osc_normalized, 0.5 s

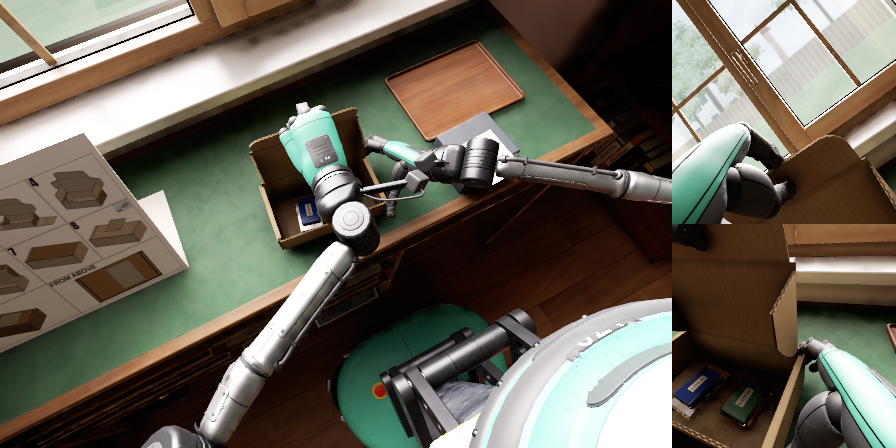R 463 -14 818, 3 64 -77, 100 -5 0, 96, tips 15 -32 110, 21 126 110, 4 124 113, -13 121 113, -28 116 94. L 524 69 983, 71 -5 -70, -70 4 -71, 0, tips 14 -41 123, 20 -53 125, 7 -53 125, -10 -41 58, -21 -39 52. Base. Camera 176 174 1476, 34 -12 -93, -45 -89 -5

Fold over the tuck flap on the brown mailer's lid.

[0.000, 0.000, 0.000, 0.000, 0.000, 0.000, -1.00, 0.007, -0.005, 0.000, 0.000, 0.000, 0.000, 0.000, 0.000, 0.000, 0.000, 0.000, 0.000, 0.000, 0.000, 0.000, -0.120, 0.008, -0.141, -0.024, -0.451, 0.009, 1.00, -0.003, -0.002, -0.005, 0.000, 0.000, 0.000, 0.000, 0.000, 0.000, -0.006, -0.004, -0.003, -0.003, -0.006, -0.005, 0.000, 0.000, 0.000]
